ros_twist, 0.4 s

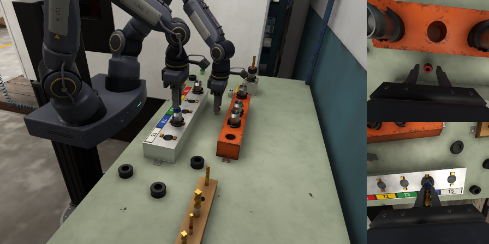R 402 -88 990, -1 0 -100, 1 -100 0, 13. L 500 124 889, 0 0 -100, 1 -100 0, 44. Base. Camera 648 -771 1369, -26 81 -53, 95 32 1

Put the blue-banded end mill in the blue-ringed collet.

right_twist: {linear: {x: 0.000, y: 0.000, z: -0.001}, angular: {x: 0.00, y: 0.00, z: 0.00}}
right_gripper: {position: 0.029}
left_twist: {linear: {x: -0.001, y: 0.000, z: 0.000}, angular: {x: 0.00, y: 0.00, z: 0.00}}
left_gripper: {position: 0.004}
cmd_vel: {linear: {x: 0.000, y: 0.000}, angular: {z: 0.000}}
